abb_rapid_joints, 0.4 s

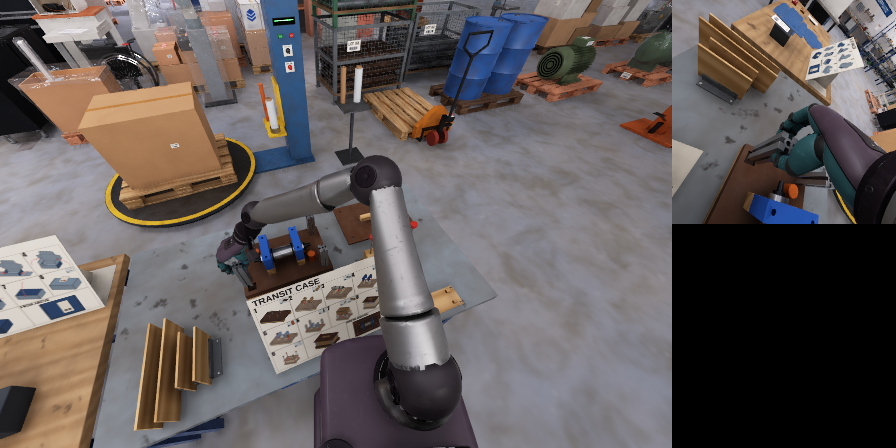R joints -10 62 51 84 -17 32 -56, 411 449 1016, 0 -1 -100, -24 97 -1, 24, tips 15 27 124, 24 65 125, 6 65 125, -10 43 56, -22 41 51. Torso joints 820. Base. Camera 20 151 1700, 63 -4 -77, -6 -100 0
MoveAbsJ [-9.8,61.5,51.0,84.4,-17.4,31.7,-55.7], vmax, fine, tool0;
g_MoveTo 23.7;
Set_thumb [15.3,26.5,124.3];
Set_index [23.5,65.3,125.1];
Set_middle [6.0,65.2,125.2];
Set_ring [-10.0,43.1,55.8];
Set_little [-21.7,41.4,51.1];
Set_torso [819.9];
Set_base [0.0,0.0,0.0];

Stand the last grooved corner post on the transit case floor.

MoveAbsJ [-9.8,67.6,51.3,81.1,-19.1,32.9,-61.5], vmax, fine, tool0;
g_MoveTo 8.8;
Set_thumb [17.2,46.7,118.2];
Set_index [22.8,54.9,122.2];
Set_middle [5.5,55.4,121.4];
Set_ring [-10.3,42.5,55.9];
Set_little [-21.2,41.0,51.6];
